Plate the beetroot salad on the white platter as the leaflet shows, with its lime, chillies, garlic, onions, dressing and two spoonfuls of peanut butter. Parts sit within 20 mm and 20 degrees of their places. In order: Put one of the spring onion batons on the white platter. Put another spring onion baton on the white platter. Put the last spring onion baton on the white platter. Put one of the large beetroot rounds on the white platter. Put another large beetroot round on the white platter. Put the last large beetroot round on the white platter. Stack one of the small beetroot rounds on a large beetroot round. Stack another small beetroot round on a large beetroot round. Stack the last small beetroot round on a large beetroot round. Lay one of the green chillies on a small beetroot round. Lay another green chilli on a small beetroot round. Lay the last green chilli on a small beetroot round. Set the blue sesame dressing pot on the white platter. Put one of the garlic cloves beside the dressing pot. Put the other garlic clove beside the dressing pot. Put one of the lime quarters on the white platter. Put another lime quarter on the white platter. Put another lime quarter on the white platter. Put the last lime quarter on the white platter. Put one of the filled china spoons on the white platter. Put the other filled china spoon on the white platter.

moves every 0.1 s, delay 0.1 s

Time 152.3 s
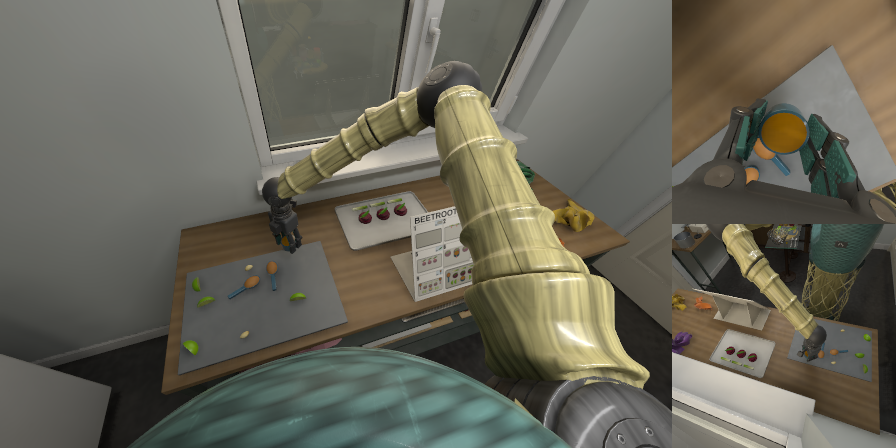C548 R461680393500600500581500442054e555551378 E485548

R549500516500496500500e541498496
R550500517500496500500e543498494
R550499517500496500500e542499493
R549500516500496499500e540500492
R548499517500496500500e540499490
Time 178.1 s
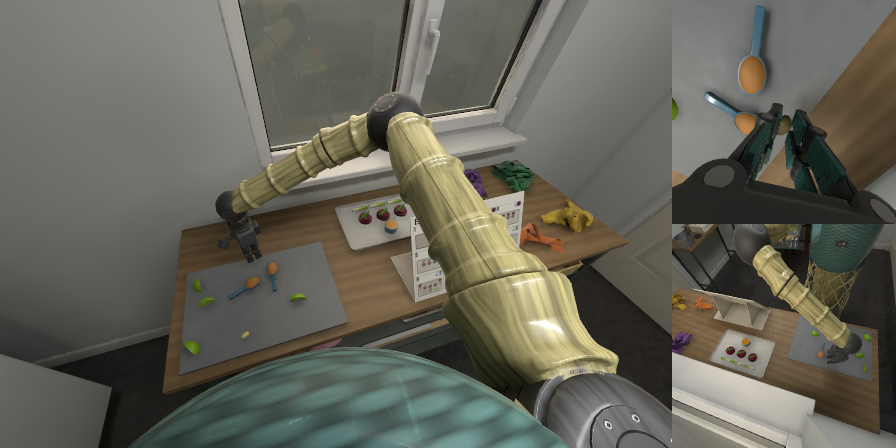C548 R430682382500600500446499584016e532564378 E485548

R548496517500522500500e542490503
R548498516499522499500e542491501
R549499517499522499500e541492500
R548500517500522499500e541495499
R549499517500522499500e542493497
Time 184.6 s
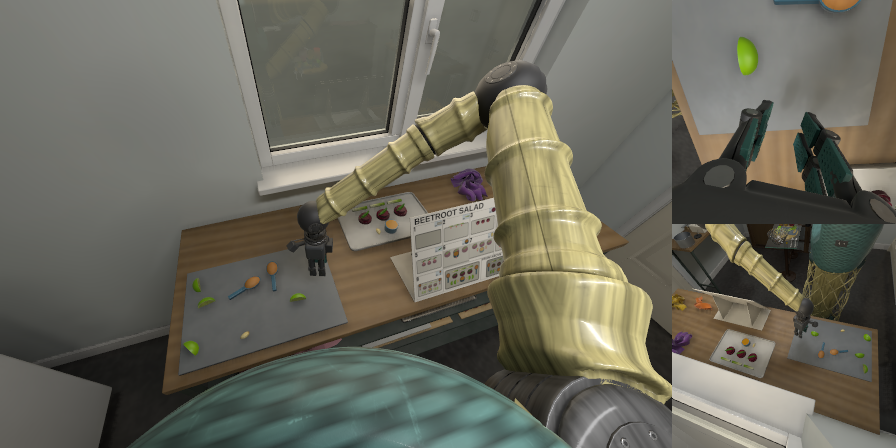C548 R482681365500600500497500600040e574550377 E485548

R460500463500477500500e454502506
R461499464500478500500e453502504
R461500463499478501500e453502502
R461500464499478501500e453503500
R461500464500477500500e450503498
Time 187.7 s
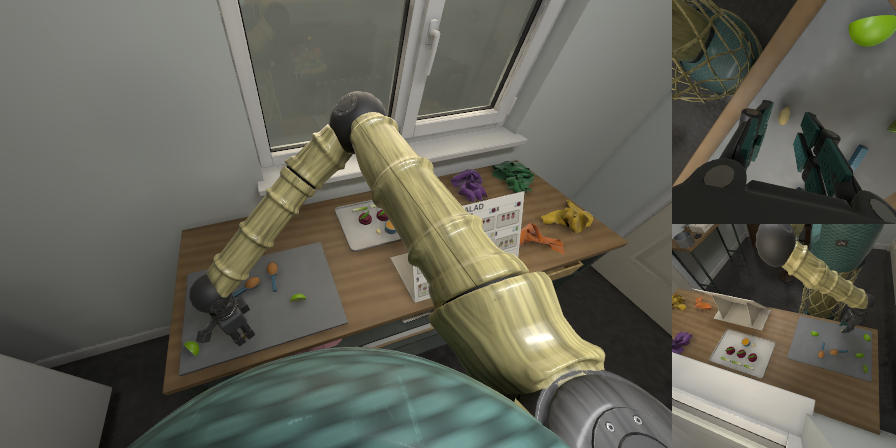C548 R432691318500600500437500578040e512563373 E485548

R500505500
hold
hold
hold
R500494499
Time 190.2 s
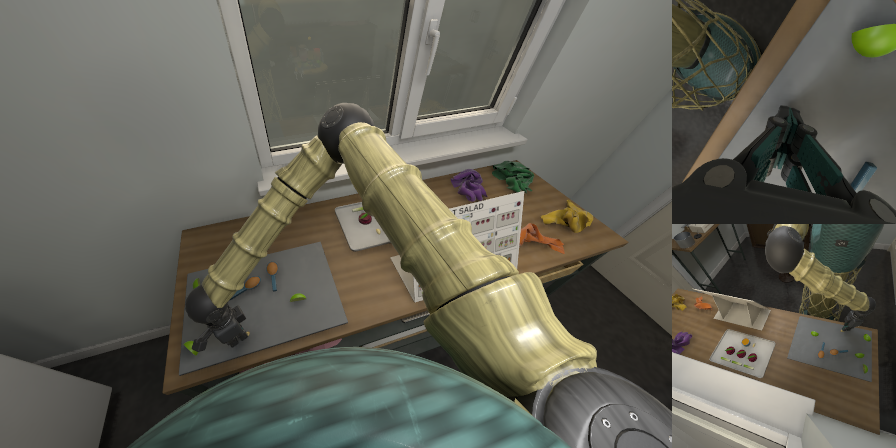C548 R429695315500600500439500579000e507566372 E485548

R503501496
R503501495
R503502495
R503502496
R502502497
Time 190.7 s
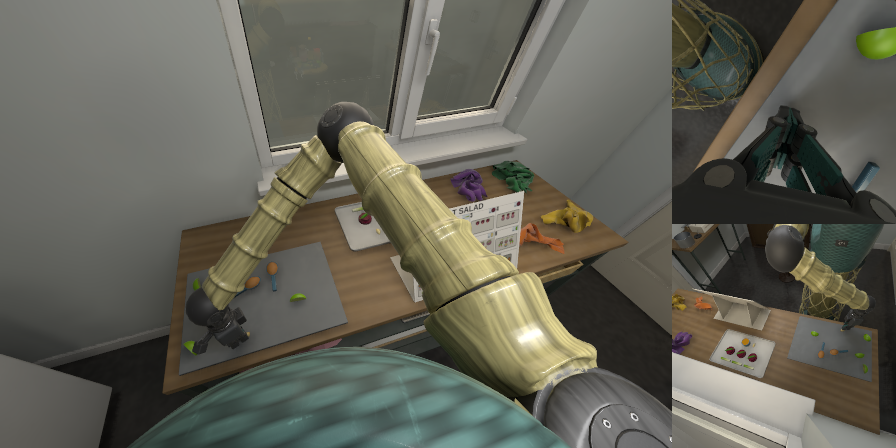C548 R430695313500600501439500579000e506566371 E485548

hold
R501502499
hold
hold
hold
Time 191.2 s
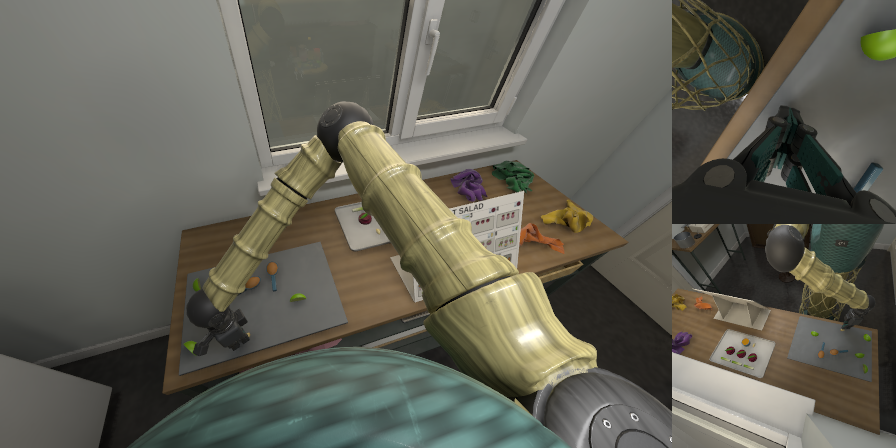C548 R430695313500600501439500579000e506566371 E485548

R500501500
hold
R500500500
R500499500
R500496500e503501501
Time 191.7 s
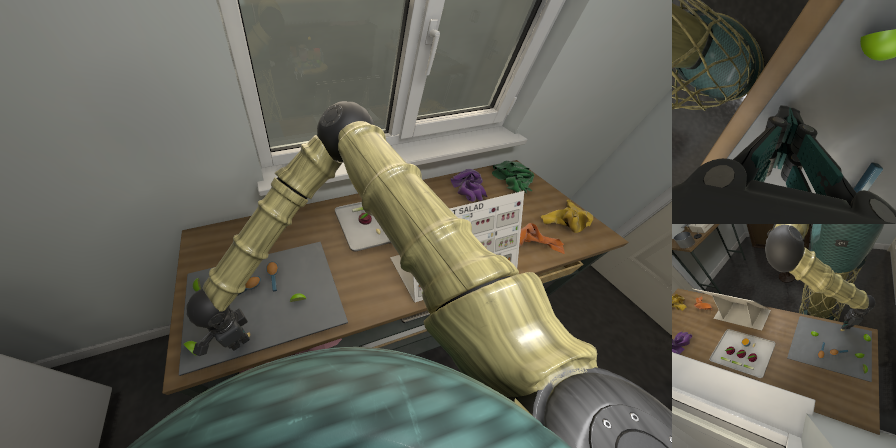C548 R430695313500600500439500579000e506565371 E485548

R501494500500500500530
R503492504
R504491508500500500536
R505489509
R504487509
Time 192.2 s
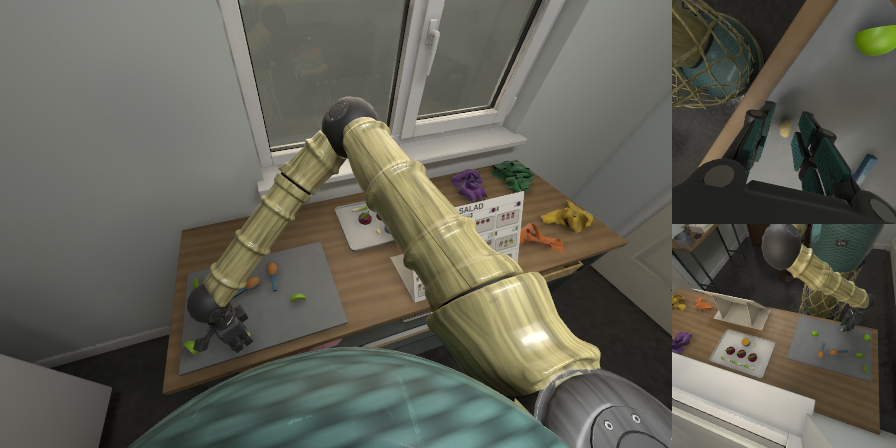C548 R431692315500600500439500579038e509563372 E485548

R503489506
R502494503e508498503
Re504501502
hold
hold
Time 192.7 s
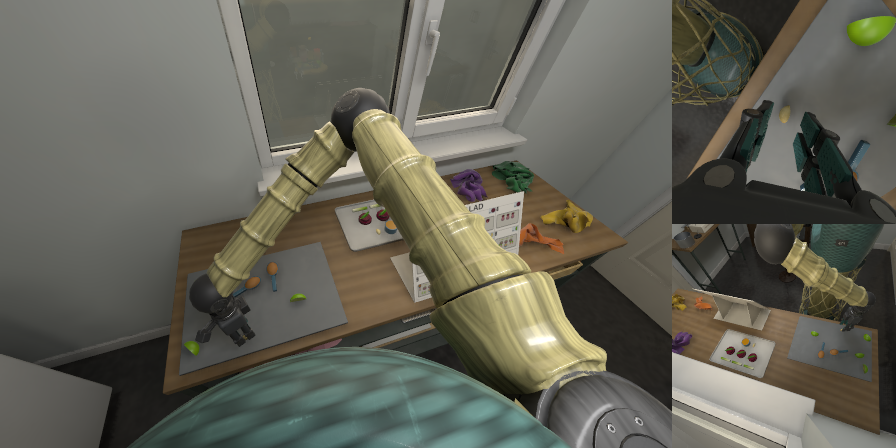C548 R433688317500600500439500579039e513560373 E485548

hold
R500504499
R500509500500499500500
R499513500500498500500
R499515500500498500500e497513500
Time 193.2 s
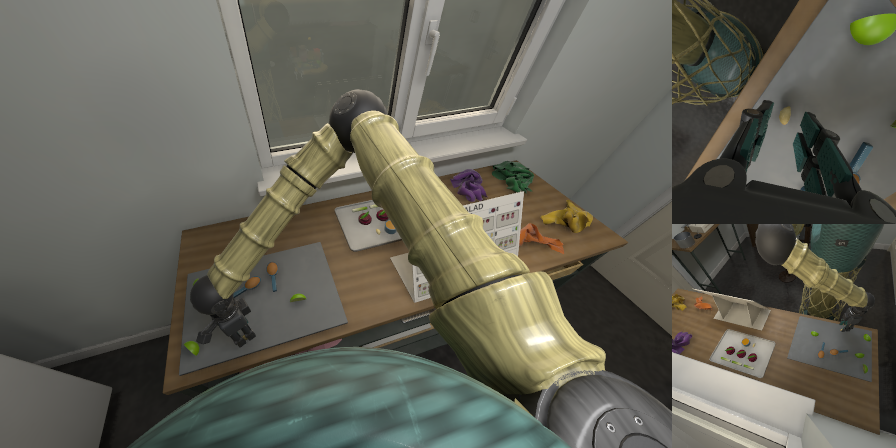C548 R433690317500600500438500579039e512561373 E485548

R499514499
R500512500
R500509500
R500508500
hold
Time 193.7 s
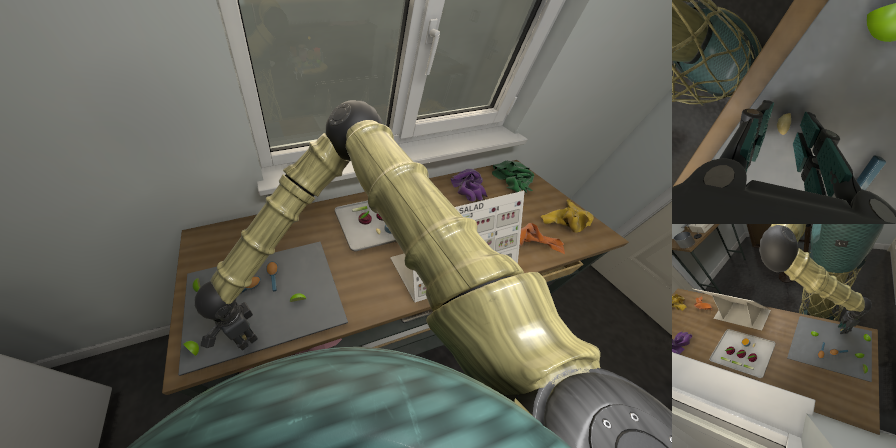C548 R433696317500600500437500578039e510566373 E485548

hold
R500499500500500501473
hold
hold
hold
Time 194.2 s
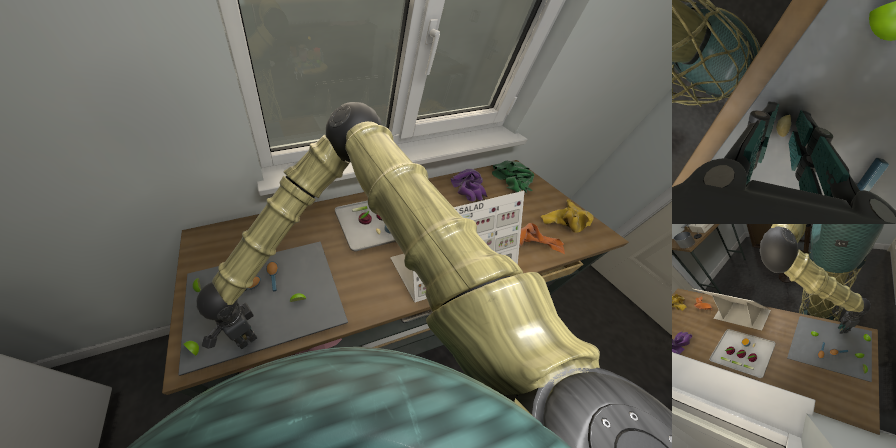C548 R433697317500600500437500578016e510567373 E485548

hold
R500499499
R500497499
R500493500
R500488500
R500485500e505492501
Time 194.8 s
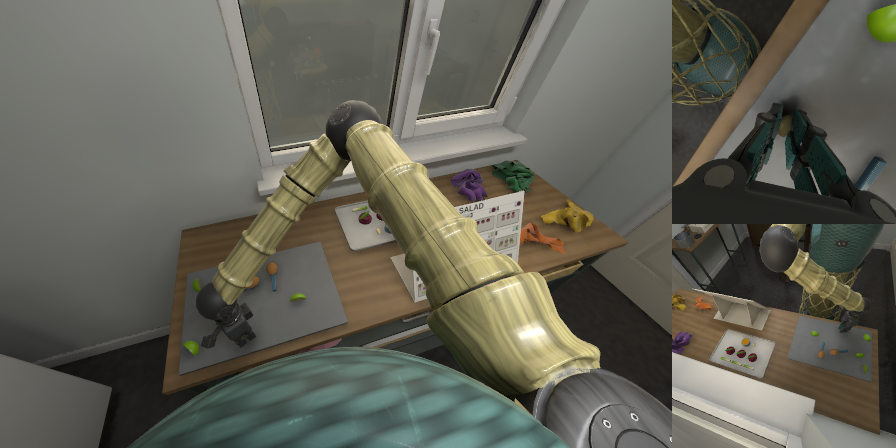C548 R433696317499600500437500578016e511565373 E485548

R500484500
R501488500
R500492500
R499495499
hold
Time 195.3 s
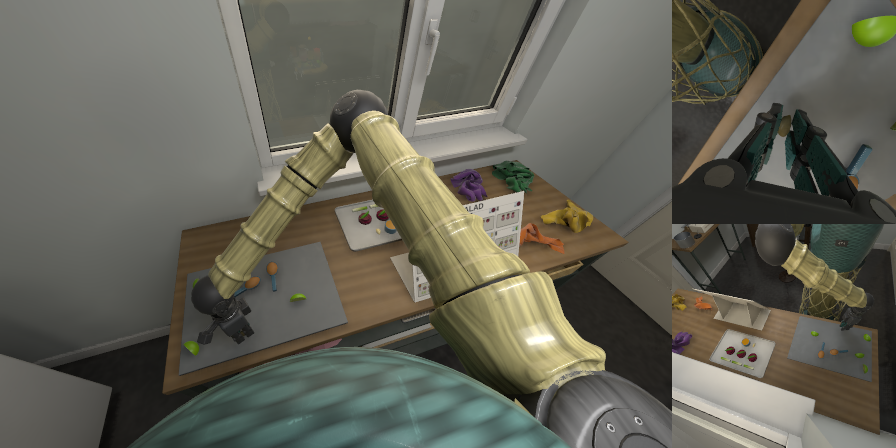C548 R433689317499600500437500578016e513560373 E485548

hold
hold
R503494502
R507488506500499499500
R516485513500497499500e522487505
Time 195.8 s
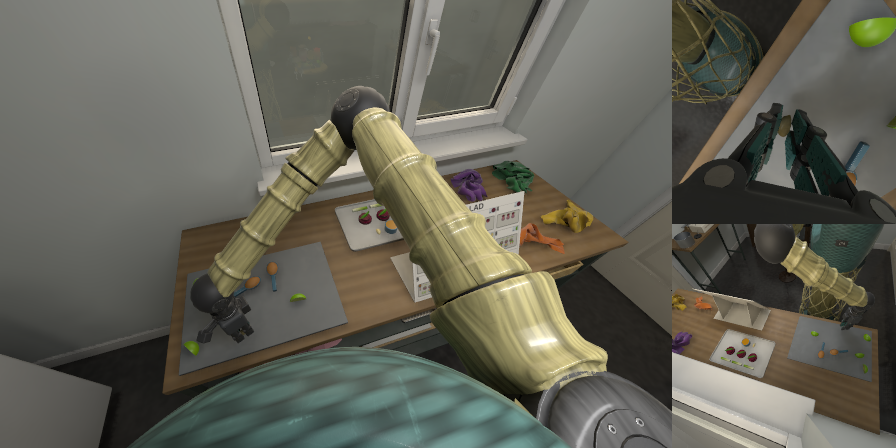C548 R434687318500600500437500577016e513559373 E485548

R526487521500495500500e535487508
R535490528500493500500e542485508
R540493533500491500500e547485507
R542496534499489500500e551487506
R542498534499489500500e549489503
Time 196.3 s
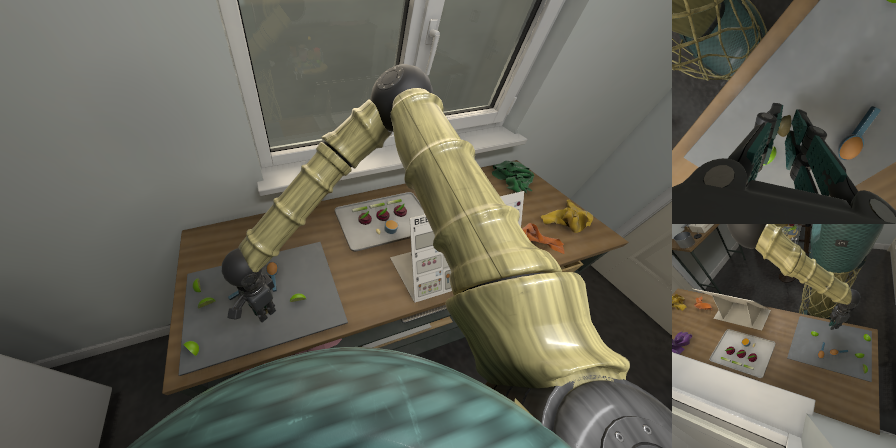C548 R453681334499600500426500567016e538550377 E485548

R542499534500489499500e549490502
R542499534501489499500e548492500
R542500534500489500500e546491497
R542500534500489500500e545491495
R542500534500489500500e546493494
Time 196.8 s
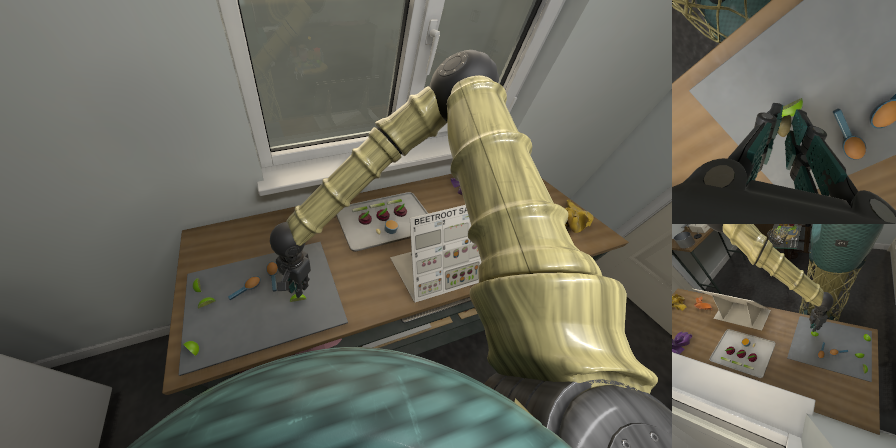C548 R474681351499600500414500551016e560546377 E485548

R542500535500489499500e545494493
R542500534500489499500e543495491
R542500534500489500500e543496490
R542499535501489500500e543497488
R541499534501490500500e538499488
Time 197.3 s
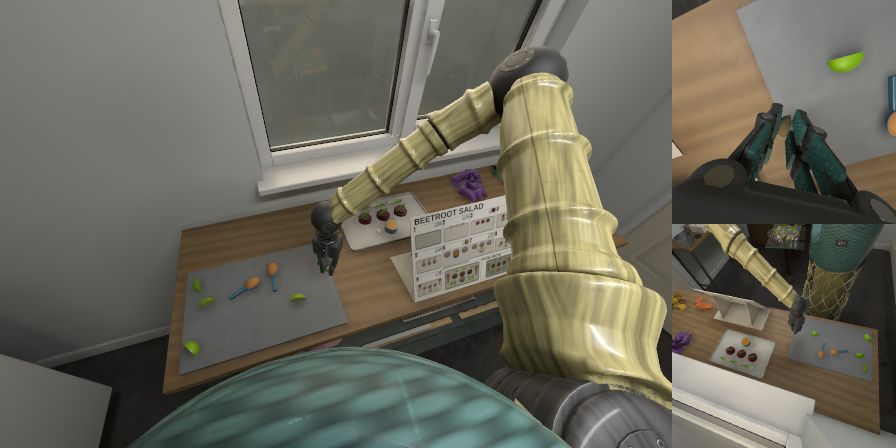C548 R500681372499600500405499530016e590543372 E485548

R541500534500490499500e538499487
R542500535500489499500e535500487
R542500534500489500500e534502486
R542499535501489500500e532503486
R541500534501489500500e531505486
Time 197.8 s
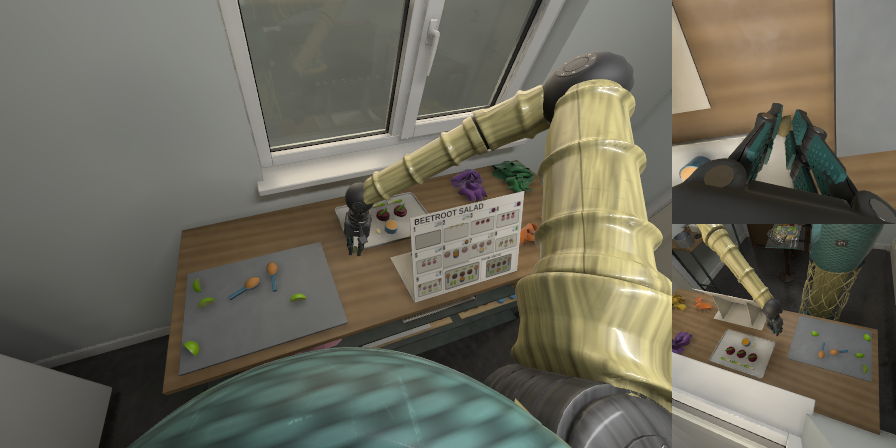C548 R521681389499600499401500512016e606544366 E485548

R541500534500489500500e527506487
R541500535500489500500e526507487
R542500535501489499500e523507488
R542500535501489499500e521508489
R542500535500489500500e519510490
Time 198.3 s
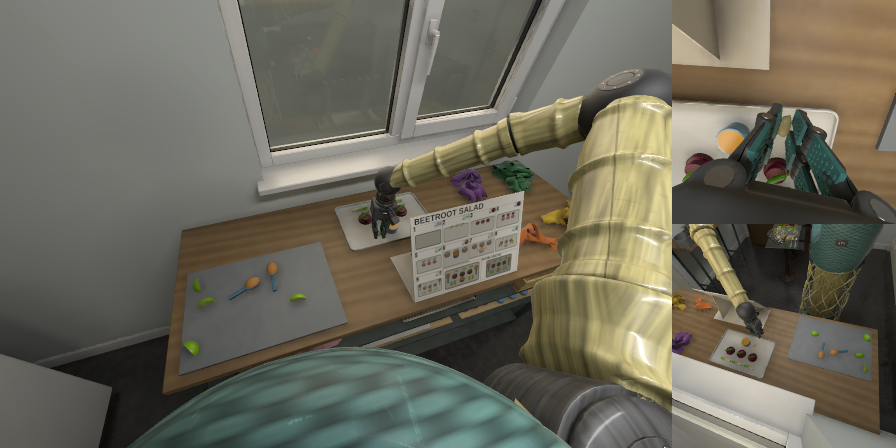C548 R544681409500600500400500491016e622548358 E485548

R541502535500489500500e515510492
R541505534501489500500e512511494
R539509532501491499500e509512496
R535514529501493499500e504514500
R522521518e498514504
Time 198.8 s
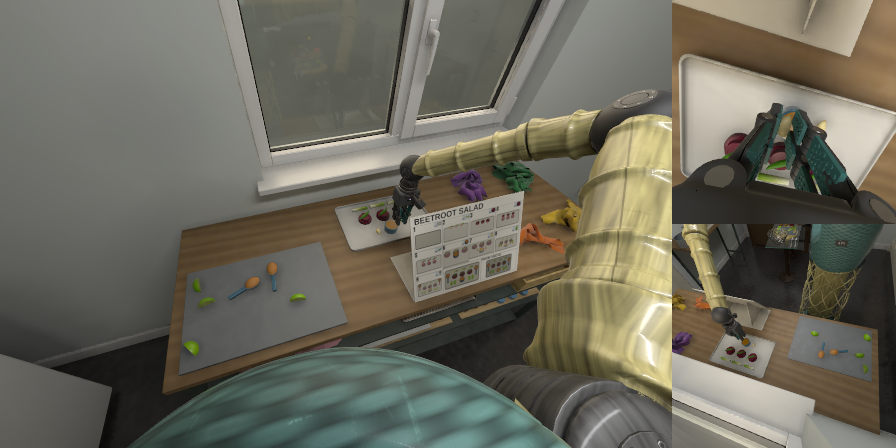C548 R566684427500600499404500473016e629554355 E485548

R509525509501499500500e495514506
R502523502e495514506
R499518500
R499514499
R499510499
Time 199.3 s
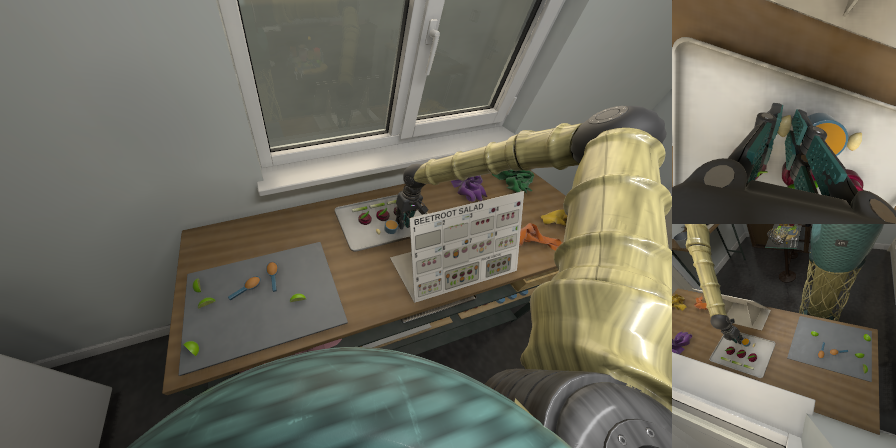C548 R571697431500600500404500471016e627562358 E485548

R499506499
R499504499
hold
hold
R499501500500500500510
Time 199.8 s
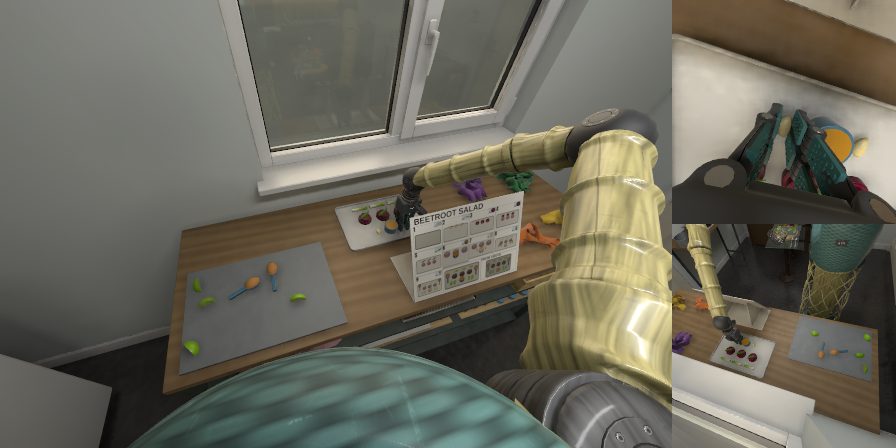C548 R571699431500600500404500471016e626563358 E485548

R499501500500500500506
hold
hold
hold
hold
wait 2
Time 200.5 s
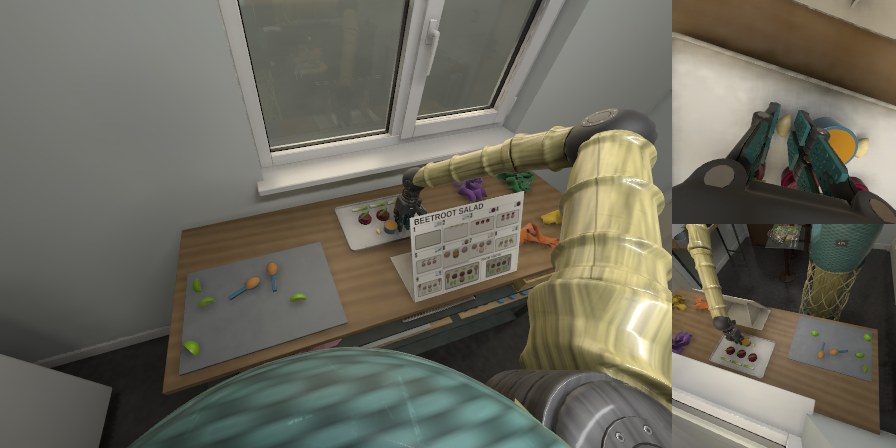C548 R571699431500600500404500471022e626563358 E485548

hold
hold
R499499499
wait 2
R500493499
R500485499500500500504
R499476500
R496471499500500500503
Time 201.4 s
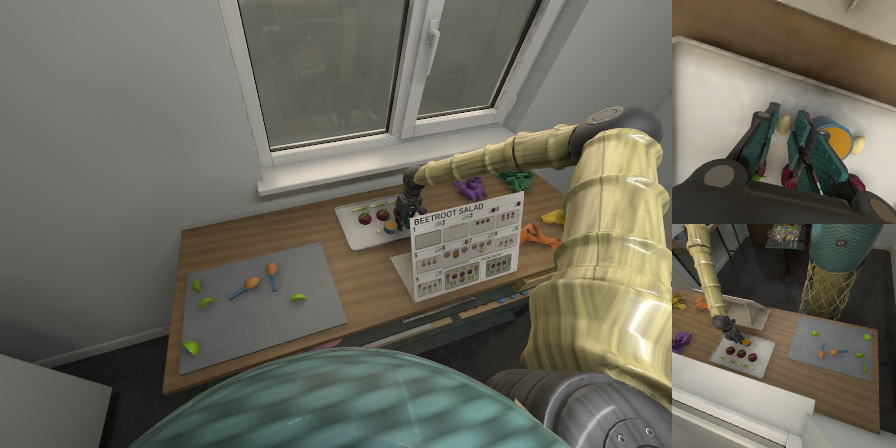C548 R571696431500600500404500471025e627561357 E485548

R483471492499502500500e503485495
R469474485499504500504e496485500
R458482480500507499500e487485506
R451489477500510499504e480486511
R449495475499511500500e476488513
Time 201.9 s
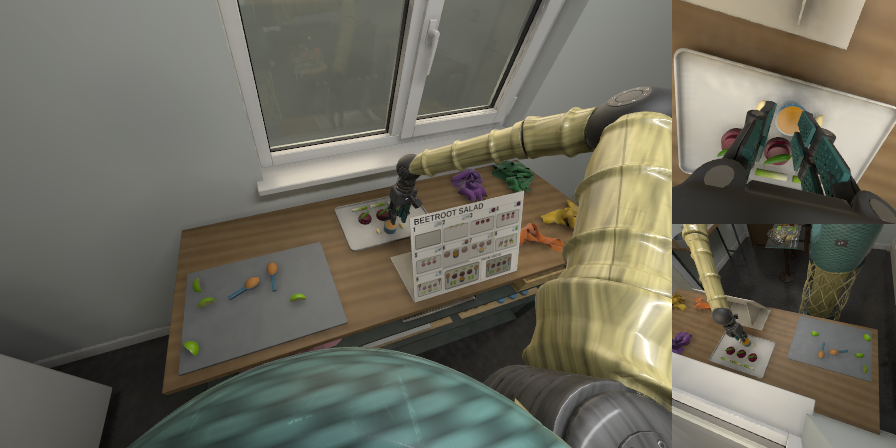C548 R559682425500600500403500477032e626552356 E485548

R450497477500511500504e474491514
R451499476500512500500
R451500476500512500504
R450499477500512500500e467493515
R450499477499512500503e467495514
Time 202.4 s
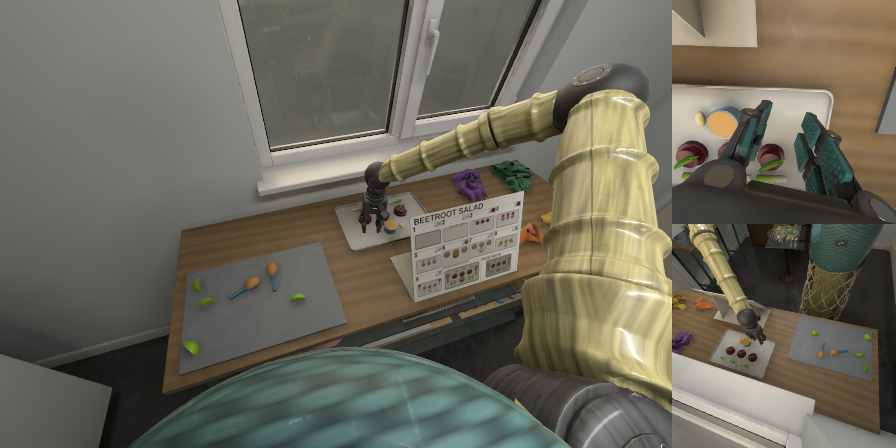C548 R532681412500600501400500499043e610546364 E485548

R450500476499511501500e464495514
R451500476500511500500e462495513
R451500476500512500500e461496512
R450500476500512500500e460496511
R449499476500512500500e458496510
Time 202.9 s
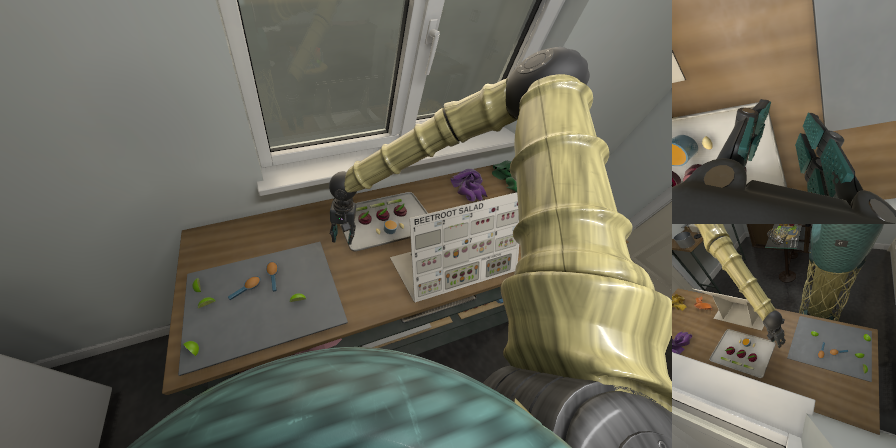C548 R505681399500600500402500521046e590543372 E485548

R450500476500512500500e456498509
R451500477500511501500e457499507
R451499477500511501500e456500506
R451499477500512500500e454500504
R449500476500512500500e454502503
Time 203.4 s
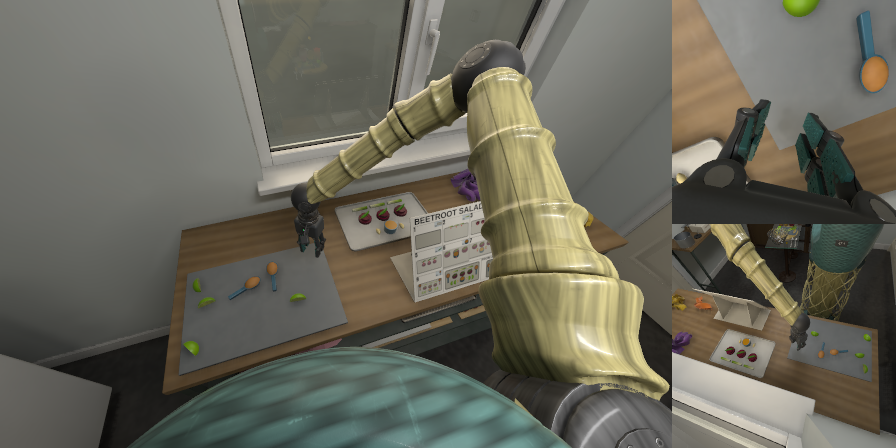C548 R474681385500600500410500544046e560542376 E485548

R450501477500512500500e454502501
R450500477500512500500e453501499
R450499476500511501500e454502497
R451499477500511501500e455503495
R451500476500512500500e455504494
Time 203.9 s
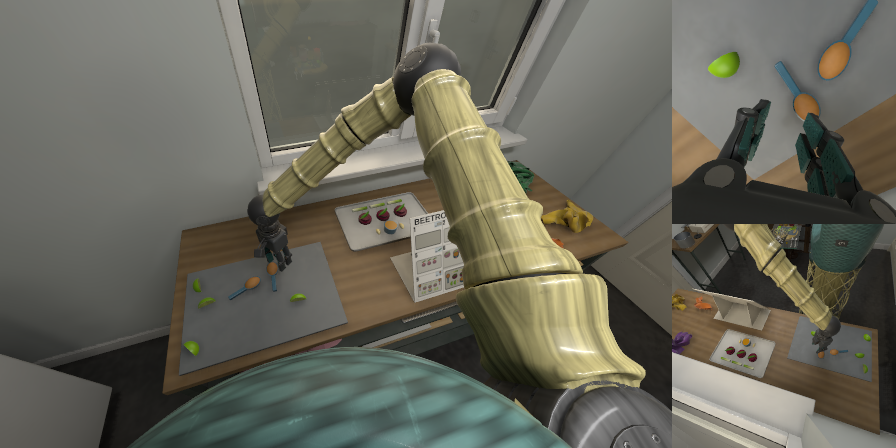C548 R447681372500600500423500563046e534544375 E485548

R451500477501512500500e454505492
R450500477501511500500e454505490
R449500476500512501500e454506488
R450501476500512501500e456507487
R451501477500511500500e457509486
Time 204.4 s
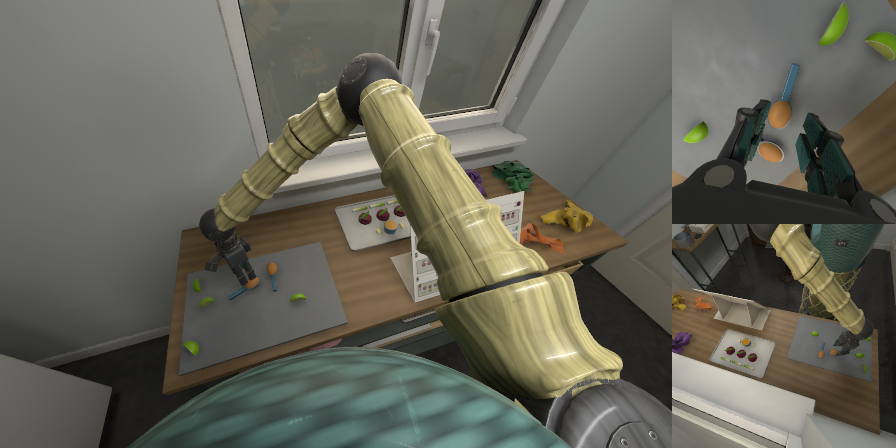C548 R420681359500600500439500579046e509547369 E485548

R452504478500511500500e459511485
R455506479501510501500e461512484
R463508482501507501500e467513486
R472510487500504501500
R482512492
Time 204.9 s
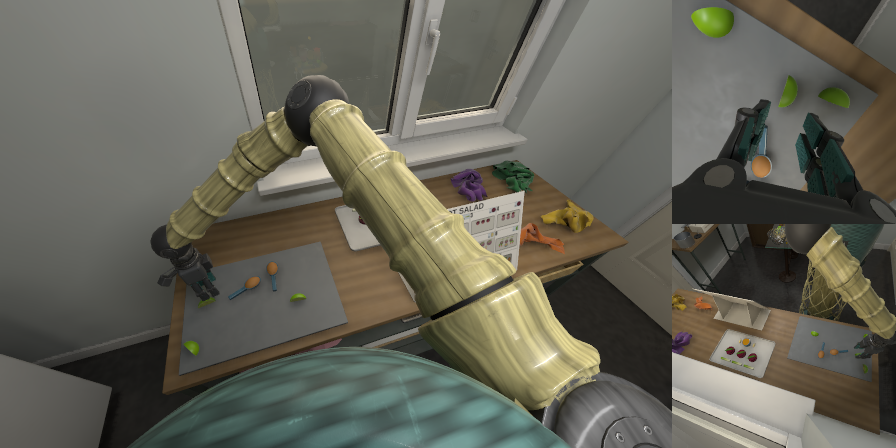C548 R397684348500600500454500589046e490554362 E485548

R490514495
R496512498
R499510498
hold
R500501500
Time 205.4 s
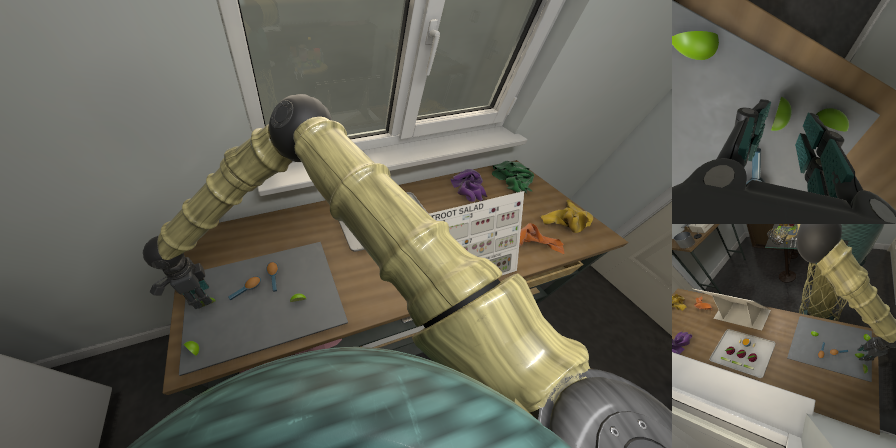C548 R392691346500600500454500589046e486559360 E485548

hold
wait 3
R501500501
hold
hold
hold
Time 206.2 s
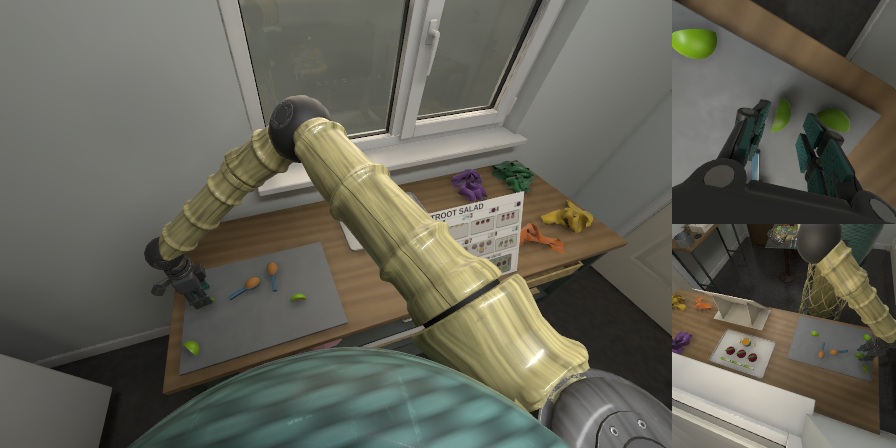C548 R392691346500600500454500589046e486559360 E485548

R500505499500501500500
R501510499
R501512500e498509500
R501512500e498509500
R501511500e498509500
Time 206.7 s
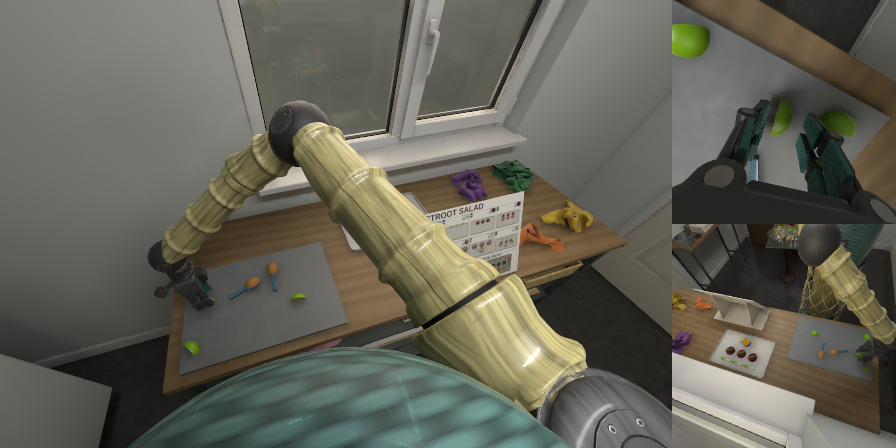C548 R393695346500600500455500589046e485561360 E485548

R500508500e498508500
Re500502500
hold
hold
R500500499501500500470
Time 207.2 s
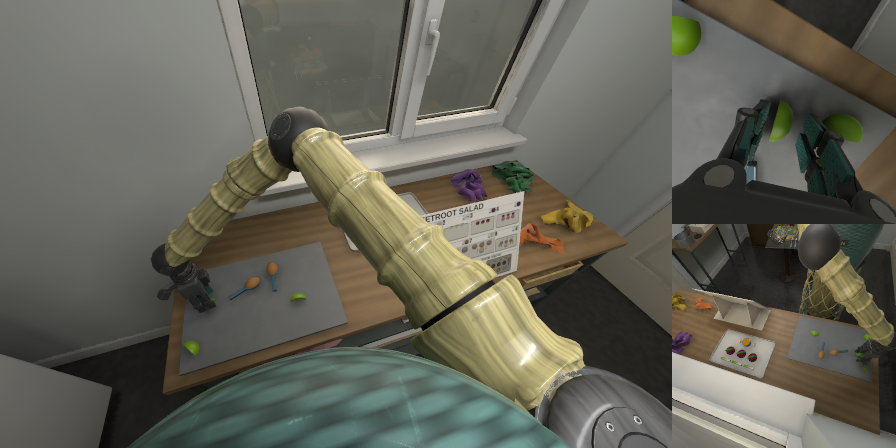C548 R393698346500600500455500589046e485563360 E485548

hold
hold
hold
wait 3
R500499500
R500497500
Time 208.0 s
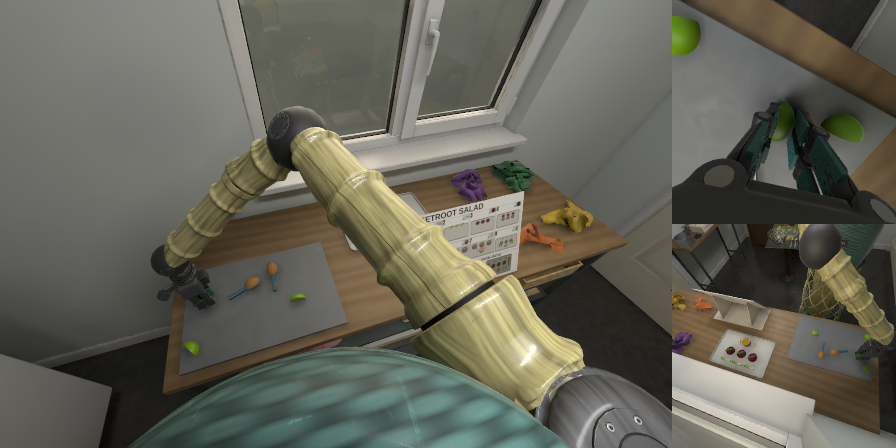C548 R393698346500600500455499589021e484563360 E485548

R500492500
R500487500
R500484499e504493502
R500484499
R501487501
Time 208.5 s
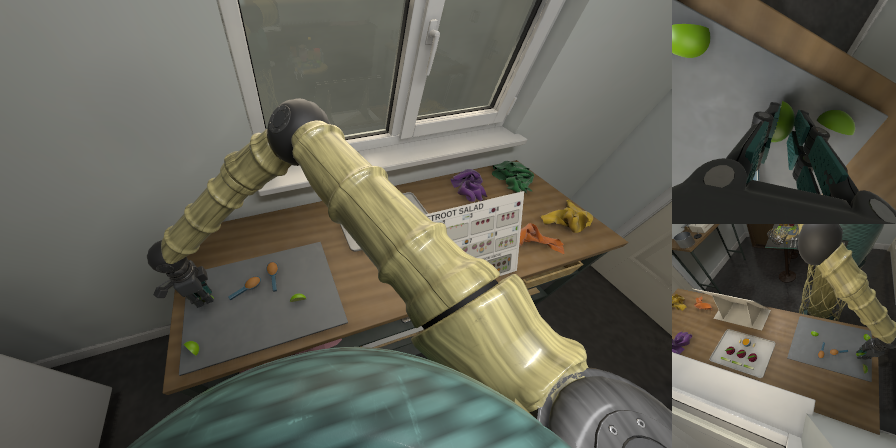C548 R393693346499600501455499589021e486560360 E485548

R500491501
hold
hold
hold
hold
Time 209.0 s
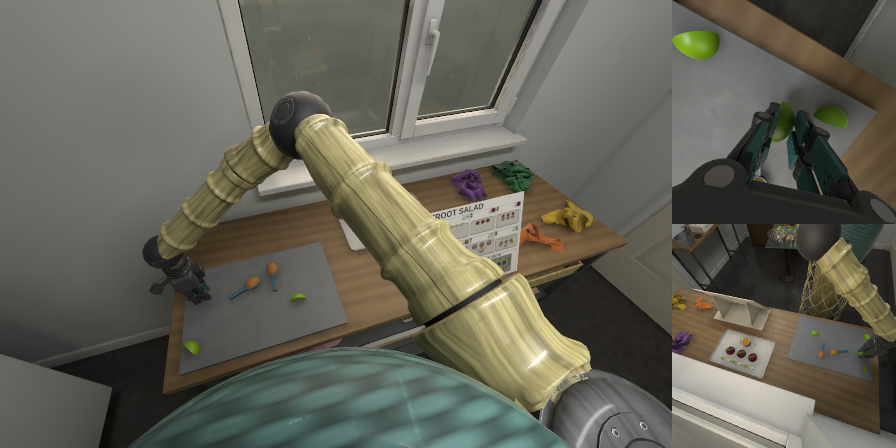C548 R393689346500600500455499589021e487557360 E485548

R503493501
R507487503
R518485509499497500500
R529487514499494499500e528488513
R539490520499491499500e538489517
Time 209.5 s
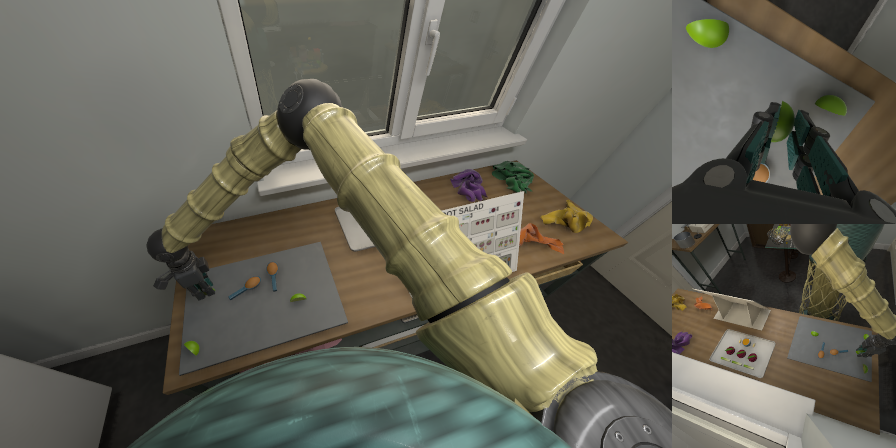C548 R398684349500600500452500588021e491553362 E485548

R545493523500488500500e542488517
R547495525500486500500e545491517
R548497524500486499500e544493515
R548499524499486499500e544493513
R547500524499486500500e545496512
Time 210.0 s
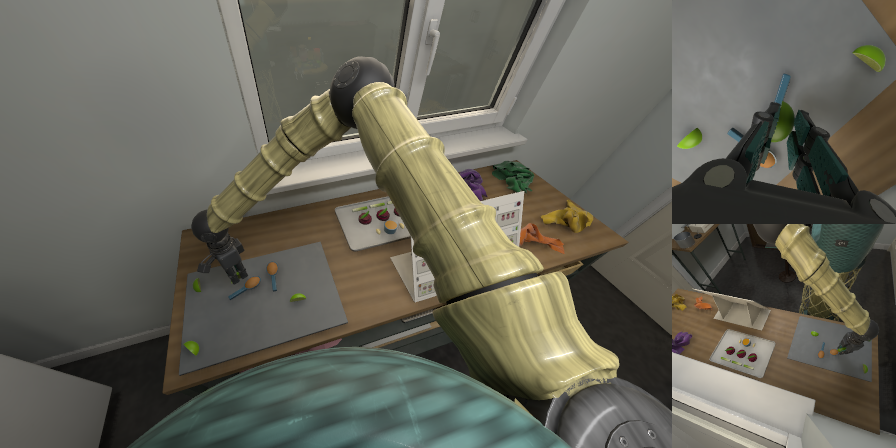C548 R423681362500600500433500574021e513547371 E485548

R547500524500487500500e544497510
R548500524500487499500e544497508
R548499525500486499500e546498507
R547500524500486500500e546498505
R548500524500486500500e545498503
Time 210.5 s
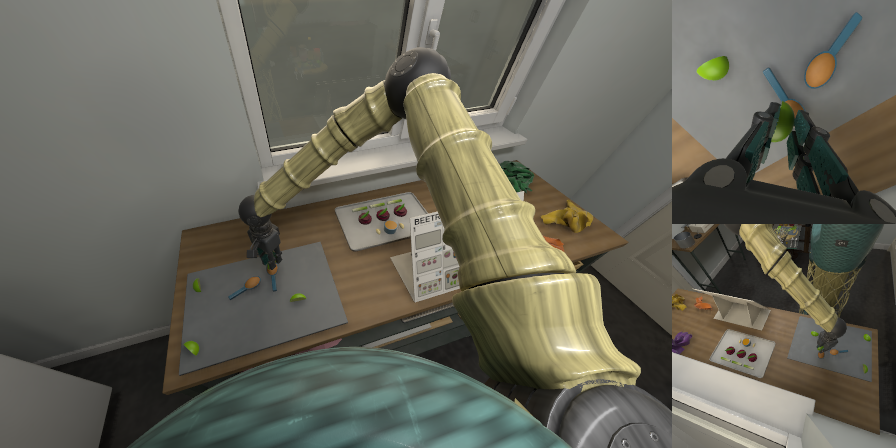C548 R452681377499600500414500551021e543545377 E485548

R547500524500486500500e544498501
R547499524500486500500e545500500
R547500524500486499500e545500498
R547500524500487499500e543502497
R546500524500487500500e543502495
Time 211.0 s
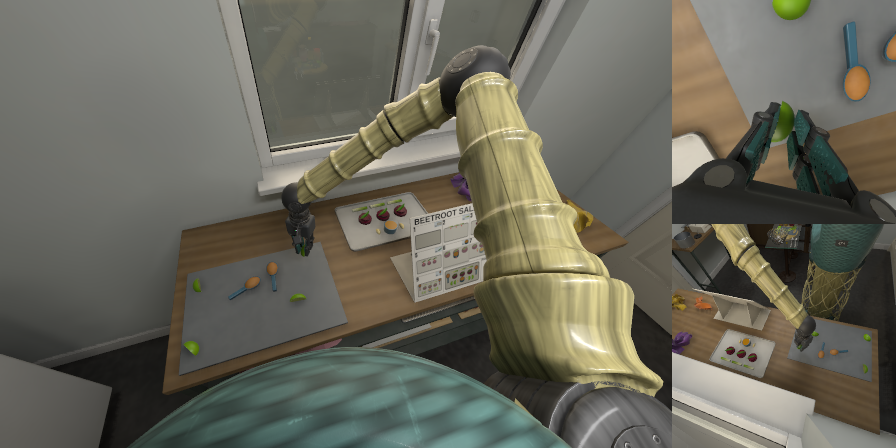C548 R478681390500600500404500527021e568545376 E485548

R547499525500486500500e543500493
R547500524500486500500e542502492
R547500524500486500500e542503491
R547500524500486499500e540504490
R547500524500486499500e536506490
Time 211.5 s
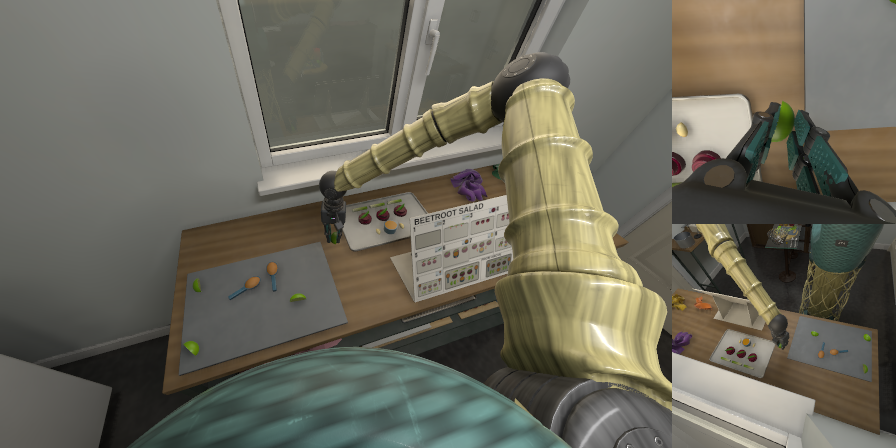C548 R502681403499600500400499503021e587546373 E485548

R547501524500486500500e535506489
R547503525500486500500e535507488
R546505524500487500500e531509489
R542510522501489500500e525511491
R537515519501492500500e518513494
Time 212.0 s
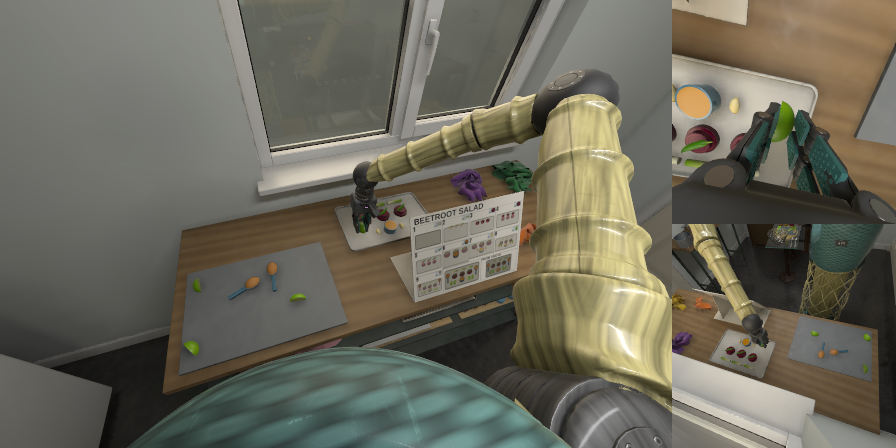C548 R527683416499600499403499478021e607550367 E485548

R523521512500496499500e507514499
R509524505e499515503
R501523501e494513505
R499518500501500500500
R499514499
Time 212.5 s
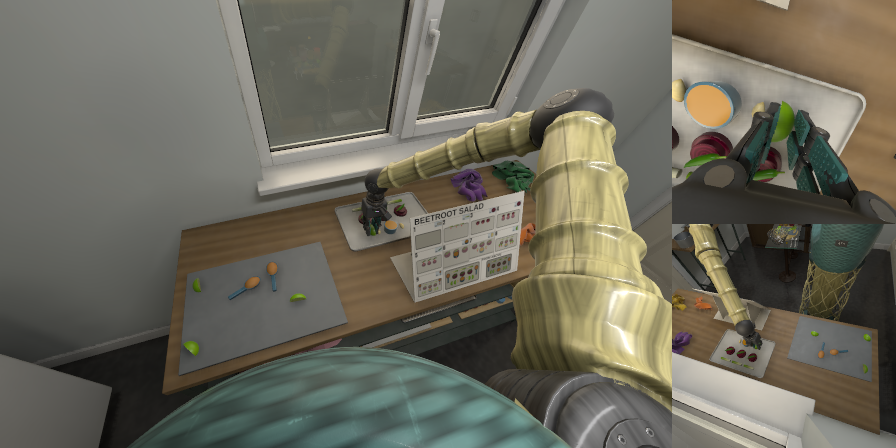C548 R536695421500600499404500472021e610559367 E485548

R499510499
R500505499
R500503499500500500510
R499501500500500500507
R499500500
